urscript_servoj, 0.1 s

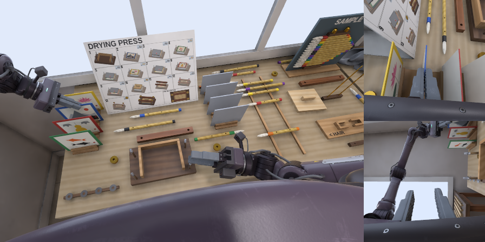R joints 36 78 -108 124 30 44 -54, 276 -80 981, 27 95 14, 8 13 -99, 35. L joints 88 39 -121 45 -55 60 -161, 592 299 904, -4 -64 -76, -100 1 5, 2. Torso joints 760. Base. Head -12 59. Camera 122 -14 1455, 50 -10 -86, -20 -98 0
servoj([0.6278, 1.3622, -1.8812, 2.1627, 0.5239, 0.7642, -0.9413]) # right
rq_move(175) # right
servoj([1.5315, 0.6763, -2.1086, 0.7826, -0.9585, 1.0540, -2.8171]) # left
rq_move(251) # left
set_torso([0.760])
set_base([0.000, 0.000, 0.0000])
set_head([-0.2022, 1.0296])

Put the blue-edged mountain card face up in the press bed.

servoj([1.5347, 0.6809, -2.1057, 0.7906, -0.9618, 1.0492, -2.8169]) # left
rq_move(255) # left
set_base([0.000, 0.000, -0.0001])
set_head([-0.1992, 1.0268])
